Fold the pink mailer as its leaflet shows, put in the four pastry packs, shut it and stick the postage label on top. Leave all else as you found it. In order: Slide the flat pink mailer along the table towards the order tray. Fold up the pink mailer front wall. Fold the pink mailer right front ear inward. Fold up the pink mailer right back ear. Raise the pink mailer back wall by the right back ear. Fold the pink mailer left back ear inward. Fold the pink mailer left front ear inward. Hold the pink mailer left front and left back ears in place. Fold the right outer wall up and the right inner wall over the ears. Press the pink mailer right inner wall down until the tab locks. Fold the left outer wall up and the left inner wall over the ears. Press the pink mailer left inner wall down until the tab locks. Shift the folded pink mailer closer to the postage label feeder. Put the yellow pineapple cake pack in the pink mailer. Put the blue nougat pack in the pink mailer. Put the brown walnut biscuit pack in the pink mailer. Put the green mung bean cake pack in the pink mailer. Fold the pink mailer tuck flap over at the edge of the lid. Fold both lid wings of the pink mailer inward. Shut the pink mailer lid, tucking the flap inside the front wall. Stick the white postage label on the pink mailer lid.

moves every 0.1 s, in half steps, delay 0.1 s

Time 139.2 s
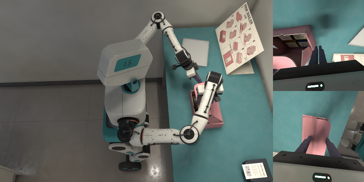C562 R584819397503600500400503494066e550771332 L592839444545586477500525597000e520779522

L598516498463514531500
L592522489468512525500
L579526483474510522500
L569530479478510521500
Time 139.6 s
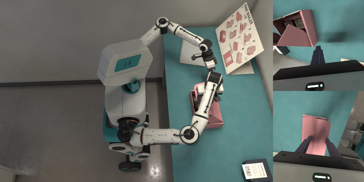C562 R584819397503600500400503494066e550771332 L612843443524585452500549587000e530787513

L553536451482508516500
L537544422489504509500e554526424
L517546402496502504500e537516433
L500544397
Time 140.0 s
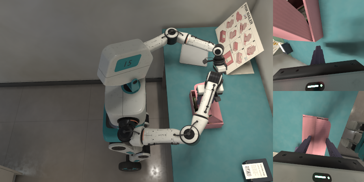C562 R584819397503600500400503494066e550770332 L621852429514581443499557582000e542793497

L484534417
L474520449
L479506478
hold
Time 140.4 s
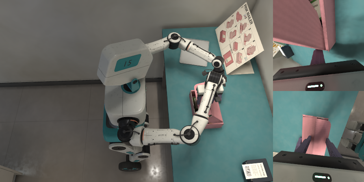C562 R584819397503600500400503494066e550770332 L617857416515581444499557582000e543795494

hold
R496516499501500487493
R490530499502500472489 L500500500
R491536498501500463500
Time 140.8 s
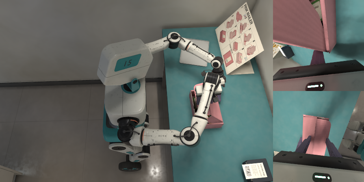C562 R583822397514599501401514494056e549771327 L617856416515581444499557582000e543795494

R497532500501500463495
R503526500502500469500
R506520500502500474497
R506516500502500477500
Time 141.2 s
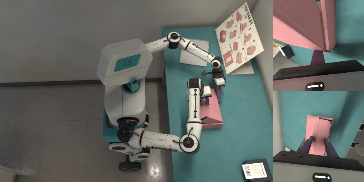C562 R583827397538593502408538495049e548772321 L617856416515581444499557582000e543795494

R506514500502500480500e495498490
R506512500501500482500
R506508500499500483500 L500500500
R506506500
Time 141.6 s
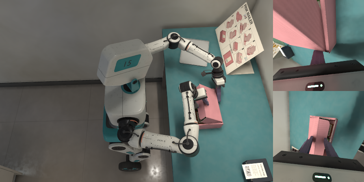C562 R584829397551586503414551495049e547772320 L617856416515581444499557582000e543795494

hold
R503504500500500500500
hold
hold
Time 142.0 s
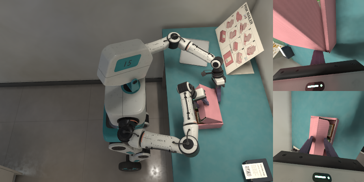C562 R584829397553585503415553495049e547772320 L617856416515581444499557582000e543795494

R503502500
hold
R499510499500500494500
R496518499499500486497
R490530499499500477506
R486538498500500476510
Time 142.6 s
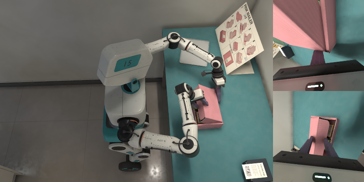C562 R583831397559581504419559495049e548773320 L617856416515581444499557582000e543795494

R484538499502500486508
R484534499500500503521
R486522498497500524500
R486512498497502541524
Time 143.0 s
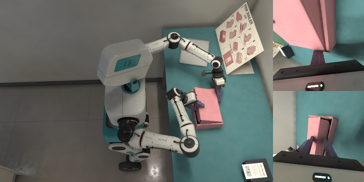C562 R579839397563577504423563495050e549776320 L617857416515581444499557582000e543795494

R484508499499502548500
R479514499498500547500
R480524501497498535500e503508503
R484532499499498521500
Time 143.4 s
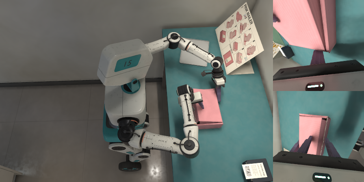C562 R576841396535594502406535495068e549778320 L617857416515581444499557582000e543795494

R492536500501500514500
R494536500499500510500
R497522500
R497508500
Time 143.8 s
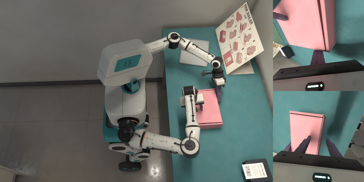C562 R574848396526596501404526494070e550781320 L617857416515581444499557582000e543795494

hold
hold
R494472500501500501497 L505474515
R493442496503502503494 L508444535e495472514
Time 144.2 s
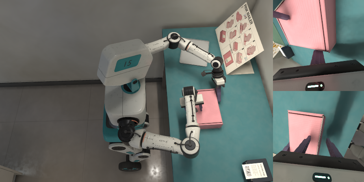C562 R574848396526597501404526494070e549780320 L617856417514581444499557582000e543794494

R499424477510510504500 L508416553e487456523
R508426453522520509490 L495408561501500501500
R523448426536530517500 L458418557509500502500
R536470405545540522496e437534371 L418434550516500504500
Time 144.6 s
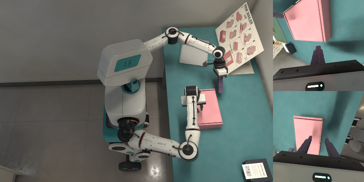C562 R574832390522597511402521507060e543779305 L616838428515582444498556583000e538785502

R541486396549544524500e423546374 L394450544520500505500
R543488395552544523496e415544392 L386460541520502505500
R543488395552544523500 L383466539520502505500
R543486395550546522496 L385466538519500506500
